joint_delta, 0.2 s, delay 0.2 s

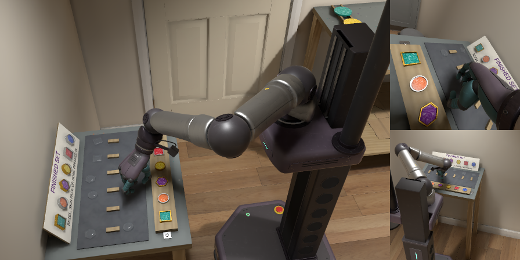R joints -43 79 -63 106 125 71 -113, 551 57 873, 0 0 -100, 79 61 0, 20, tips 17 22 107, 17 72 108, 7 44 74, -10 40 66, -21 39 59. Torso joints 767. Base. Camera 486 878 1917, -10 -71 -70, -99 15 -1

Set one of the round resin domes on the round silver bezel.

R423501515404483416599499t500500500i500500500m500500500r500500500l500500500 B500500500
